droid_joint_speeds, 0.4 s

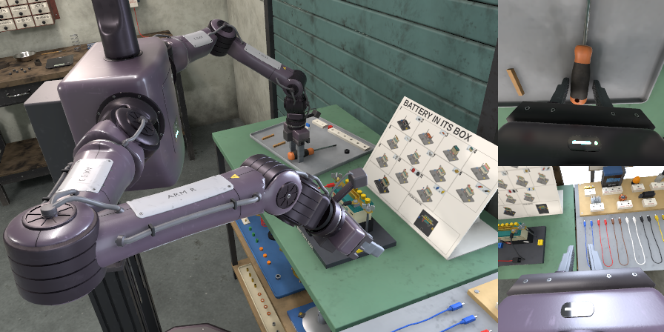R joints 43 98 -48 130 -39 -12 -76, 494 -314 266, 68 19 -71, 27 -96 0, 26. L joints 88 59 -124 76 -55 7 -51, 477 442 16, -1 0 -100, 34 -94 0, 46. Torso joints 839. Base. Camera 278 -887 814, 1 85 -52, 99 -7 -8

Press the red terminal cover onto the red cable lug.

[0.00, 0.01, 0.00, 0.00, 0.00, 0.00, 0.00, 0.77, 0.14, 0.12, 0.02, 0.14, -0.13, -0.04, -0.02, 0.74, 0.000, 0.000, 0.000, 0.000]
